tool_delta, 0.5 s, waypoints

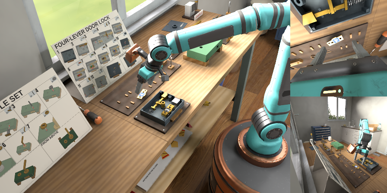R -48 807 1003, -32 94 11, -60 -11 -79, 82. Camera 1737, -3 65 76, 100 5 0

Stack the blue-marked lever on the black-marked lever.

R485489525504499473500
